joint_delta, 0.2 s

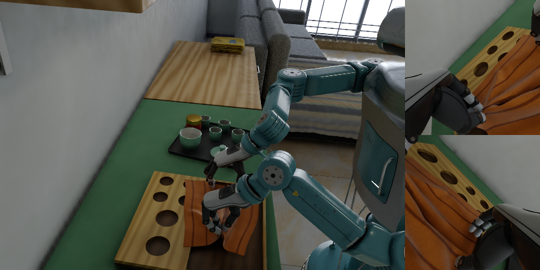R joints 102 -7 -91 66 -130 83 -97, 631 79 40, 0 0 -100, 99 -14 0, 52, tips 15 14 124, 21 81 126, 4 82 125. L joints 74 40 -42 90 48 -80 24, 667 267 68, 0 0 -100, -99 14 0, 0, tips 16 -29 123, 21 -44 123, 5 -43 124. Torso joints 156. Base. Camera 752 818 659, -5 -85 -52, -100 3 6

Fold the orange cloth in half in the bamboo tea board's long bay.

R489498492495492492508501t500498500i500499500m500499500 Lt502470488i497517490m501507495
